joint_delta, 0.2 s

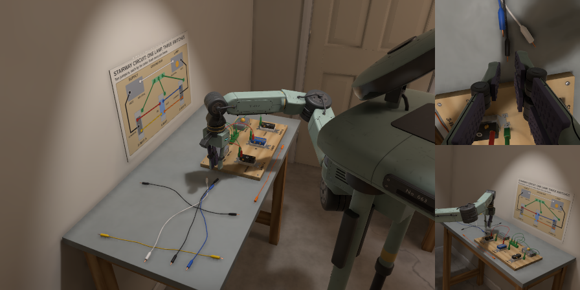R joints 40 105 -79 106 -72 95 -40, 674 126 80, 0 1 -100, 95 32 0, 17. Torso joints 620. Base. Camera -180 715 823, 69 -48 -54, -58 -81 -2

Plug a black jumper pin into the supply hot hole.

R496499496502495500494500
